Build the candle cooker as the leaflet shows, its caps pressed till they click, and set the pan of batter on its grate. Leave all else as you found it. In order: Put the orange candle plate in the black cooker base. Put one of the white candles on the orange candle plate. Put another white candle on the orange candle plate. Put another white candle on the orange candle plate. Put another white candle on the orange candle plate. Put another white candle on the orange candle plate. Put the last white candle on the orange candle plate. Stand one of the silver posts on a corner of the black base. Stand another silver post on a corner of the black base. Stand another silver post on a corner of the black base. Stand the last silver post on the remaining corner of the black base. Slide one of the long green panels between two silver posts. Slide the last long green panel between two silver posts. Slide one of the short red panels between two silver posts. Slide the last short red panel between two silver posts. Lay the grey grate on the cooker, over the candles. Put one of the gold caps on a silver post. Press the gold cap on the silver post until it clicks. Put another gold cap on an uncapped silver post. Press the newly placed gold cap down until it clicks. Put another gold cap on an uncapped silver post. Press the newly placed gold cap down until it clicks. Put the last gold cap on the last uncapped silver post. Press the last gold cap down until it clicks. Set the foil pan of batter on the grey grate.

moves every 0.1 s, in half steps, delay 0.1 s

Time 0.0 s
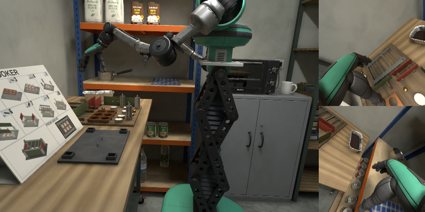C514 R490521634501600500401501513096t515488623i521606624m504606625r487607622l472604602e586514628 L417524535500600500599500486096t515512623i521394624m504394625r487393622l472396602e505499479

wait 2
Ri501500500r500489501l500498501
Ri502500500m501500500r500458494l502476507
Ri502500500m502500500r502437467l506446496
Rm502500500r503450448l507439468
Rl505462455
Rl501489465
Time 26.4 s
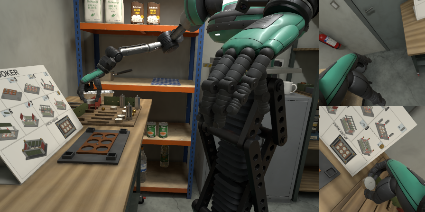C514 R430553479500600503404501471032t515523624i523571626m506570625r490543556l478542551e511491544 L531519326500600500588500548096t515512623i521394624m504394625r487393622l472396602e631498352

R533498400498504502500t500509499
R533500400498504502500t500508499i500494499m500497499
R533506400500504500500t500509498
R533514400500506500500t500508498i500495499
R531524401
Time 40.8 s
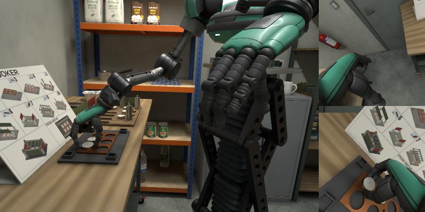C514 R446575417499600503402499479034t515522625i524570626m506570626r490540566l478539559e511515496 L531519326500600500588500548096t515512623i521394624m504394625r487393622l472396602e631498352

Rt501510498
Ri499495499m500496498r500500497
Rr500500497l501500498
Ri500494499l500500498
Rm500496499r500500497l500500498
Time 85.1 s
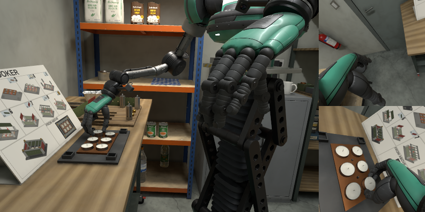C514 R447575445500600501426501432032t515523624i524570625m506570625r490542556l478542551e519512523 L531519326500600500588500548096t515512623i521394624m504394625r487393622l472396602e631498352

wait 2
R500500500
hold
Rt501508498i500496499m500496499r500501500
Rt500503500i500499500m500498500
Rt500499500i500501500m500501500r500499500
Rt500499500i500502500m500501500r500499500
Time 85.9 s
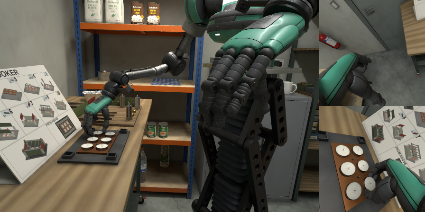C514 R447576445500600501426501433033t515522624i524571625m506570625r490543556l478542551e519512523 L531519326500600500588500548096t515512623i521394624m504394625r487393622l472396602e631498352

Rt500499500i500502500m500502500
Rt500498500i500503500m500503500
Rt500494500i500506500m500506500r500500501l500499501
Ri500505500r500498503l500500503
Rm500504500r500499506l500499504
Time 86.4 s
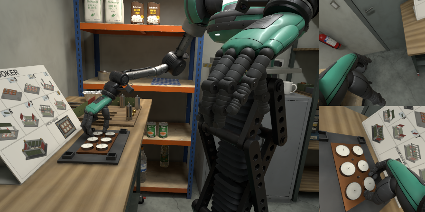C514 R447576445500600501426501433043t515518624i524576625m507576625r490541557l478542552e519512523 L531519326500600500588500548096t515512623i521394624m504394625r487393622l472396602e631498352

Rl501498506
Rr500500503
Rr500500502l500500502
Rr500500502l500500502
Rr500500502
Rr500500502
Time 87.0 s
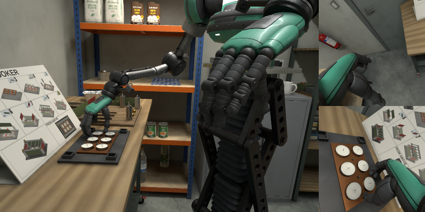C514 R447576445500600501426501433048t515515624i524578625m507578625r490540564l478540559e519512523 L531519326500600500588500548096t515512623i521394624m504394625r487393622l472396602e631498352

R500496500t500503500i500498500m500497500r500500502l501499501
R502476502t500505500i500495500m500495500
R503452506500502500500t500505500m500495500
R505432521500506500500t500505500i500496500m500496500
R511422540500512500500t501511498i499495499m500494498r500500499l500500499
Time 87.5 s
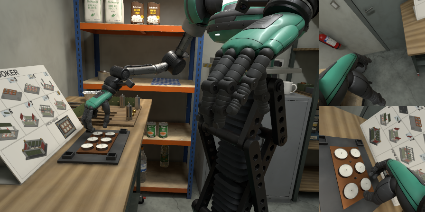C514 R447567447499600501425500434038t515520624i524573625m507573625r490540566l479539560e520511526 L531519326500600500588500548096t515512623i521394624m504394625r487393622l472396602e631498352

R518428565500518500500t500501500i500499500m500498500r499500500
R523444586500524500500t500508499i499496500m500495499r500500499
R525462598500530500500t499496501i500501501m500502501r500500501
R527478604500532498500
R526490606500532498500
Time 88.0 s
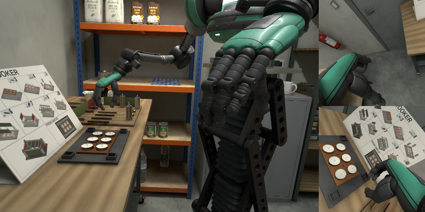C514 R453553469499600501412500453032t515524624i523571625m507571625r490540566l479539559e531503543 L531519326500600500588500548096t515512623i521394624m504394625r487393622l472396602e631498352

R524496606502532500500
R526500608502532500500
R526502608502532498500
R526502608500532498500
R526502608500532500500
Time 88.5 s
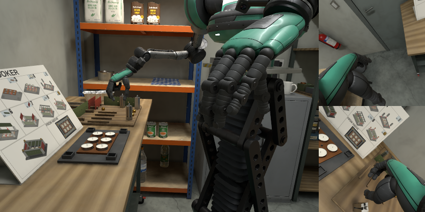C514 R459552497500600501402500480034t515522625i523571625m507572625r490540566l479539559e552497551 L531519326500600500588500548096t515512623i521394624m504394625r487393622l472396602e631498352

R526502608502534500500
R526502606502534498500
R526502606502532498500
R526502608502532500500e562504470
R524504606500532500500e559526449
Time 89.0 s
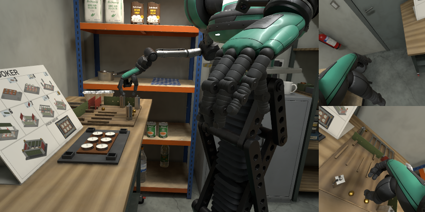C514 R466552526500600502401500510034t515522625i523571625m507572625r490540566l479539559e571494548 L531519326500600500588500548096t515512623i521394624m504394625r487393622l472396602e631498352

R525506604500532500500e544522455
R525510598500530500500e530510472
R522512590502528500500e521520466
R517520569502520498500e510524467
R510524546500514498500
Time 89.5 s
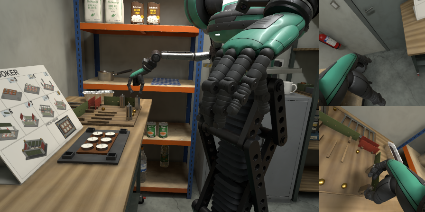C514 R472555551500600501406500535034t515522625i523571625m507572625r490540566l479539559e579499538 L531519326500600500588500548096t515512623i521394624m504394625r487393622l472396602e631498352

R503514523
hold
hold
R500500498
R500502498
R500518498502500500500
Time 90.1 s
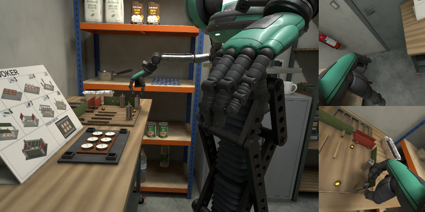C514 R472557553501600501407500538034t515522625i523571625m507572625r490540566l479539559e579500538 L531519326500600500588500548096t515512623i521394624m504394625r487393622l472396602e631498352

R501532496
R500538498
R500534500
R500522500500502502500
hold
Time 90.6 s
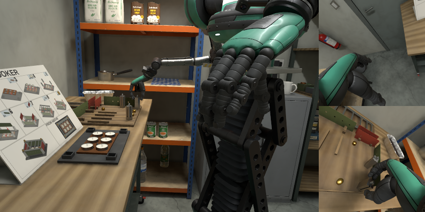C514 R473565553501600502407500538034t515522625i523571625m507572625r490540566l479539559e578502535 L531519326500600500588500548096t515512623i521394624m504394625r487393622l472396602e631498352

R500500500500500500500
Rt500504500i500497500m500497500
Rt500506500i500495500m500495500
Ri500495500m500495500
Rt500505500i500495500m500495500
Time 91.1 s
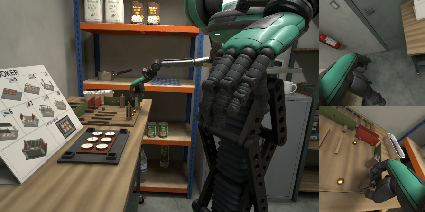C514 R472565553500600502408500538026t515526625i523568626m507568625r490540566l479539559e578502535 L531519326500600500588500548096t515512623i521394624m504394625r487393622l472396602e631498352

Rt500505500i500495500m500495500
Ri500495500m500495500
Rt500501500i500499500m500499500
Rt501507498i500497499m500497499r500500499
Rt502514496i499494498m499494497r500500497l500500498
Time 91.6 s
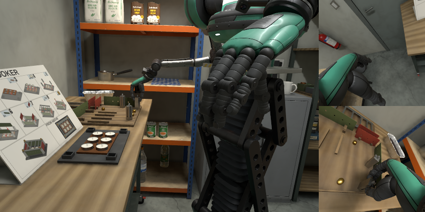C514 R472565553500600502408500538020t515529625i524564626m507564626r490540566l479539559e578502535 L531519326500600500588500548096t515512623i521394624m504394625r487393622l472396602e631498352

Rt502518494i499491497m499492496l501500497
Rr500500497
Rt502517495i499490497m500491497r500500497l501501497
Rr500500497
Rr500500497l500500498
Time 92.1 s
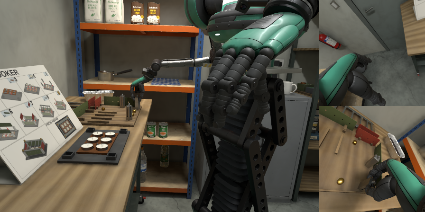C514 R472565553500600502408500538017t515531624i524563625m506563625r490540562l479539555e578502535 L531519326500600500588500548096t515512623i521394624m504394625r487393622l472396602e631498352

Rt502518494r500500497l500500498
R500496498
R501478494500498500500
R504460486500494500500r500501498l500501498
R507458459500484500500
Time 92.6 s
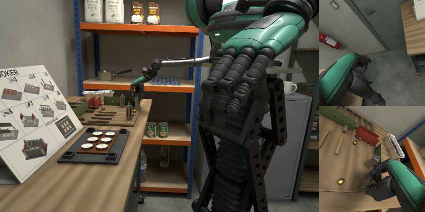C514 R473563552500600502407500537017t515531624i524562625m507563626r490540559l479540553e579501536 L531519326500600500588500548096t515512623i521394624m504394625r487393622l472396602e631498352

R512466427500472500500
R514478409500466500500r499501499l500501499
R513488405500464500500
R513494403498462500500e508480515
R513496403498462500500r500502499e502482518
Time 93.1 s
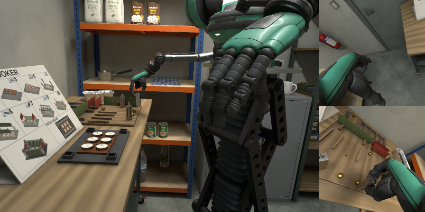C514 R476556531500600503401499511017t515531624i524562625m507563626r490541557l478541551e584496538 L531519326500600500588500548096t515512623i521394624m504394625r487393622l472396602e631498352

R513498403500462500500e496488518
R513498403500462500500
R513500403498462500500
R509500402498464500500
R505498404498464500500
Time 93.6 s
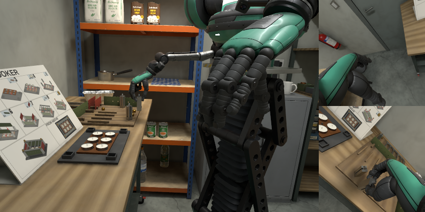C514 R480556505499600502403500476017t515531624i524562625m507563626r490543556l478542551e580495542 L531519326500600500588500548096t515512623i521394624m504394625r487393622l472396602e631498352

R503498404498462500500
R501500403498462500500
R499500403500462500500
R497498403500464500500
R495498402498464500500
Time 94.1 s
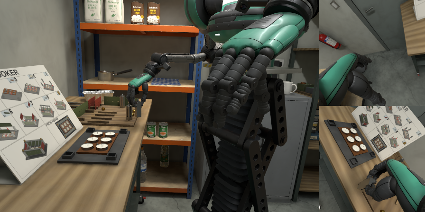C514 R480556479499600502417500444017t515531624i524562625m507563626r490543556l478542551e564501544 L531519326500600500588500548096t515512623i521394624m504394625r487393622l472396602e631498352

R491498402498462500500
R489498402498462500500
R485498401498462500500
R485498401498464500500
R483498401498464500500
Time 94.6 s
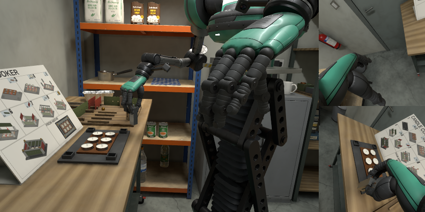C514 R478556452499600501441500419017t515531624i524562625m507563626r490543556l478542551e541510537 L531519326500600500588500548096t515512623i521394624m504394625r487393622l472396602e631498352

R481498399498462500500e420528433
R479498398498462500500
R479498398498462500500
R479498398498462500500
R479498398498464500500
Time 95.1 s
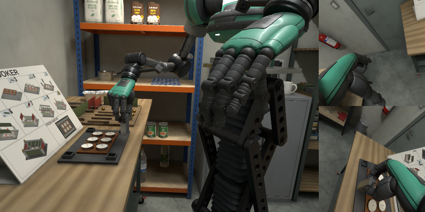C514 R473557426499600501472500404017t515531624i524562625m507563626r490543556l478542551e520515517 L531519326500600500588500548096t515512623i521394624m504394625r487393622l472396602e631498352

R481502403498466500500
R484506411498468500500
R489514434498476500500
R493520461498486500500
R496514483
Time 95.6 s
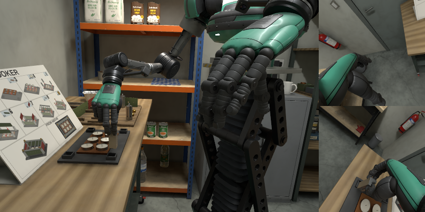C514 R469560404499600501500501400017t515531624i524562625m507563626r490543556l478542551e509513499 L531519326500600500588500548096t515512623i521394624m504394625r487393622l472396602e631498352

hold
hold
hold
R500500498
R500504498
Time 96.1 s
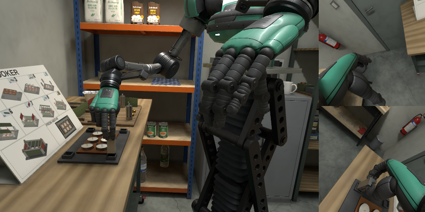C514 R468561403499600500501500400017t515531624i524562625m507563626r490543556l478542551e509513498 L531519326500600500588500548096t515512623i521394624m504394625r487393622l472396602e631498352

R500506500500502500500
R500508502
R502510502
R502510500
R500510500
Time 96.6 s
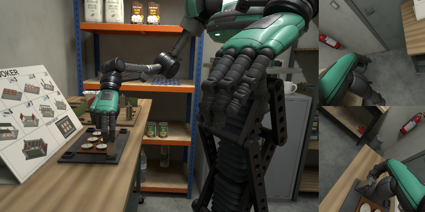C514 R469563403499600500500500400017t515531624i524562625m507563626r490543556l478542551e510514498 L531519326500600500588500548096t515512623i521394624m504394625r487393622l472396602e631498352

R500510500
R500512500
R500508500
hold
hold
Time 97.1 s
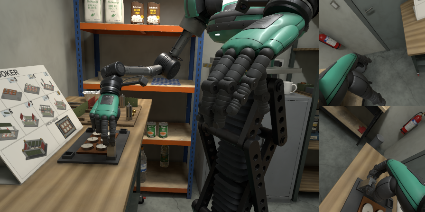C514 R469566403499600500500500400017t515531624i524562625m507563626r490543556l478542551e510514497 L531519326500600500588500548096t515512623i521394624m504394625r487393622l472396602e631498352

R500500500t502512496i498493498m499494497
Rt501504499i500498499m500498499
Rt500499500i500501500m500501500
Rt500499500i500502500m500502500
Rt500499500i500502500m500502500
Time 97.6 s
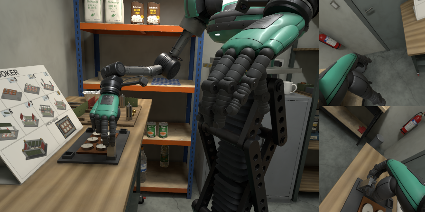C514 R469566403499600500500500400020t515529624i524564625m507564626r490543556l478542551e510514497 L531519326500600500588500548096t515512623i521394624m504394625r487393622l472396602e631498352

Rt500498500i500502500m500503500
Rt500494500i500506500m500506500r500499502l500499501
Rt500493500i500506500m500506500r500498504l500499503
Rt500496500r500499503l501498506
Rr500499506
